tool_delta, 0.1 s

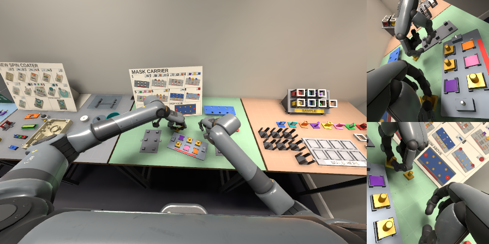R 121 572 380, -1 100 0, -35 0 94, 8, tips 18 29 107, 25 64 109, 6 43 74, -13 40 66. L -32 578 410, 0 100 1, -99 0 -15, 0, tips 17 -33 107, 25 -56 109, 6 -45 63, -14 -43 57. Base. Camera 618, 0 78 62, 100 0 0

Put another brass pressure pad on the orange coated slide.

R457526500500500521501t499499500i499500500m500500501r500500500 L533489501500501493499t501496498i500506496m500500500r500500500 B500500500
